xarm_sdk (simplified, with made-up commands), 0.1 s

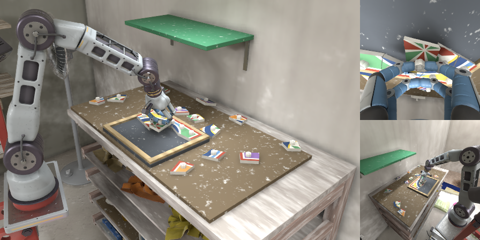R 842 9 71, 30 21 -93, -58 82 0, 14, tips 18 -15 131, 18 15 131, -18 5 129, -18 -5 129. Base. Camera 396 -1129 712, 37 80 -47, 91 -42 0
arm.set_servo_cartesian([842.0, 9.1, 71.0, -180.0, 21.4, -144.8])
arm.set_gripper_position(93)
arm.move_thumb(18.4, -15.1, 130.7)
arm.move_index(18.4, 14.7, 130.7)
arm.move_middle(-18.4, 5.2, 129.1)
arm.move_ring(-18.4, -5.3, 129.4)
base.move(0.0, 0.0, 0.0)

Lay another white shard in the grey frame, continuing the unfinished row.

arm.set_servo_cartesian([842.9, 8.5, 63.0, -180.4, 21.1, -147.5])
arm.set_gripper_position(0)
arm.move_thumb(18.4, -4.3, 124.7)
arm.move_index(18.4, -2.2, 121.5)
arm.move_middle(-18.4, -8.2, 120.7)
arm.move_ring(-18.4, 8.3, 120.9)
